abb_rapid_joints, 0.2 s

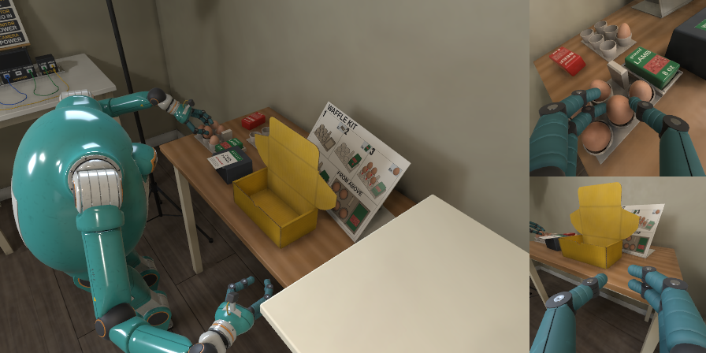R joints -2 30 65 94 111 -93 18, 306 -532 111, 81 57 -12, 58 -81 9, 28, tips 0 -23 145, 12 22 147, -12 22 147. L joints 9 60 2 130 -126 58 -93, 464 291 74, 71 -33 -62, -56 -80 -21, 33, tips 0 24 146, 12 -31 147, -12 -21 147. Torso joints 470. Base. Camera 67 -1056 916, 35 70 -62, 89 -45 0
T_ROB_R: MoveAbsJ [-2.0,29.9,64.7,94.1,110.8,-93.0,18.2], vmax, fine, tool0;
T_ROB_R: g_MoveTo 28.1;
T_ROB_R: Set_thumb [0.0,-23.1,145.4];
T_ROB_R: Set_index [11.5,22.1,146.8];
T_ROB_R: Set_middle [-11.5,22.1,146.8];
T_ROB_L: MoveAbsJ [8.7,59.6,2.1,129.7,-126.1,57.5,-92.6], vmax, fine, tool0;
T_ROB_L: g_MoveTo 33.0;
T_ROB_L: Set_thumb [0.0,23.7,146.1];
T_ROB_L: Set_index [11.5,-31.4,146.9];
T_ROB_L: Set_middle [-11.5,-21.5,146.8];
Set_torso [470.3];
Set_base [0.0,0.0,0.0];

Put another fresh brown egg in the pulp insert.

T_ROB_R: g_MoveTo 28.2;
T_ROB_R: Set_thumb [0.0,-23.4,145.5];
T_ROB_R: Set_index [11.5,22.0,147.0];
T_ROB_R: Set_middle [-11.5,22.0,147.0];
T_ROB_L: MoveAbsJ [7.8,58.3,0.6,128.7,-127.8,55.8,-93.7], vmax, fine, tool0;
T_ROB_L: g_MoveTo 18.1;
T_ROB_L: Set_thumb [0.0,16.1,143.9];
T_ROB_L: Set_index [11.5,-31.7,146.9];
T_ROB_L: Set_middle [-11.5,-9.7,143.6];
